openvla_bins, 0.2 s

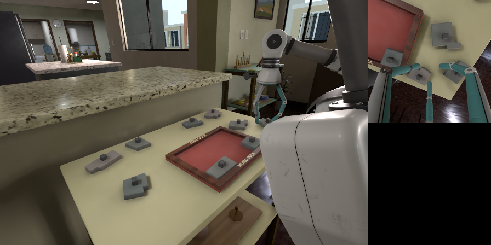R 325 -16 755, 3 92 39, 80 -25 54, 59, tips 0 -36 200, 31 18 199, -31 18 199. Base. Camera 1104, -4 -92 -39

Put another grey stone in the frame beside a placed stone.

149 116 155 128 137 132 87 128 128 128 128 128 128 128 128 128 128 128 128
